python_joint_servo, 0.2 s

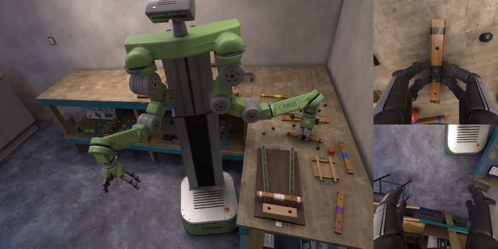R joints 28 -36 93 61 106 164 -12, 387 -361 145, 0 0 -100, 0 100 0, 126, tips 18 -74 147, 18 74 147, -18 74 147, -18 -74 147. L joints 88 -20 69 54 135 128 13, 92 596 18, 0 0 -100, -84 55 0, 19, tips 18 18 146, 18 -17 146, -18 -17 146, -18 18 146. Torso joints 737. Base. Camera 1013 55 955, -78 -8 -62, 2 99 -15
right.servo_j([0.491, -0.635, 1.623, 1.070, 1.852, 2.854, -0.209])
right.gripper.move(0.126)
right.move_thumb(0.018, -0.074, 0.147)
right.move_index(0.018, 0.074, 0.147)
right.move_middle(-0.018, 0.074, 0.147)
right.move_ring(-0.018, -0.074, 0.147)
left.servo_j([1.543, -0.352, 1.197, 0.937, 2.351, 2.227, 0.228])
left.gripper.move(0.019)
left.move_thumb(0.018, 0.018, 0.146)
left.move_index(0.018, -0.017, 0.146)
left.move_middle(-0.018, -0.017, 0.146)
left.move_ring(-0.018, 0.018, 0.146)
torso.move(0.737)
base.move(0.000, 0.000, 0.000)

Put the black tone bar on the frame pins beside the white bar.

right.servo_j([0.492, -0.634, 1.622, 1.069, 1.853, 2.853, -0.210])
left.servo_j([1.526, -0.385, 1.302, 0.933, 2.276, 2.341, 0.170])
left.gripper.move(0.004)
left.move_thumb(0.018, 0.004, 0.140)
left.move_index(0.018, 0.005, 0.136)
left.move_middle(-0.018, 0.004, 0.137)
left.move_ring(-0.018, -0.003, 0.136)
